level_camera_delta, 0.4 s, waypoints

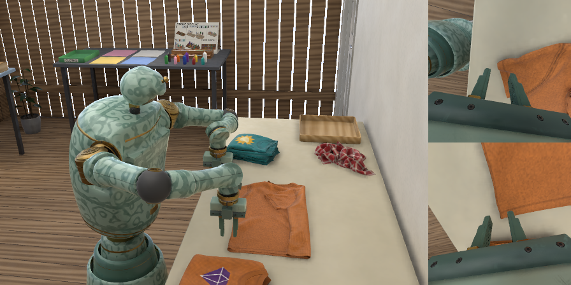R 26 860 1238, 0 100 0, 99 0 -16, 31. L -5 860 1592, -1 100 0, 99 1 -17, 35. Base. Camera 919, -1 40 92, 100 3 0

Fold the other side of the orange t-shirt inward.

R510544496501500500500 L507542502501500499500
